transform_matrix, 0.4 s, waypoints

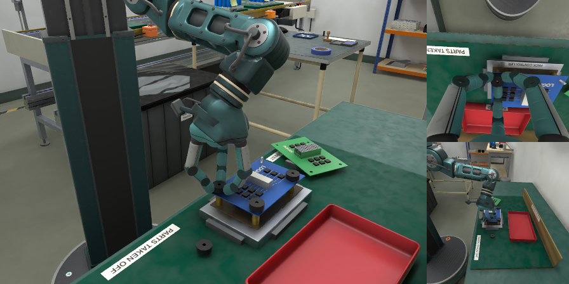R 485 101 82, 0 0 -100, 7 100 0, 18, tips 0 -18 152, 14 8 152, -15 9 151. Base. Camera 944 -140 428, -80 40 -46, 45 90 0
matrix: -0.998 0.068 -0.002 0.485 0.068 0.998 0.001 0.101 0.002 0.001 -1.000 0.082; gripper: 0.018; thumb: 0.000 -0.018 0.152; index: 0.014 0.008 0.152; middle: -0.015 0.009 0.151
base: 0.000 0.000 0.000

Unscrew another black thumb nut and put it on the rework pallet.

matrix: -0.858 -0.513 0.003 0.485 -0.513 0.858 0.004 0.101 -0.005 0.002 -1.000 0.082; gripper: 0.003; thumb: 0.000 0.006 0.138; index: -0.015 -0.009 0.131; middle: 0.012 -0.007 0.132
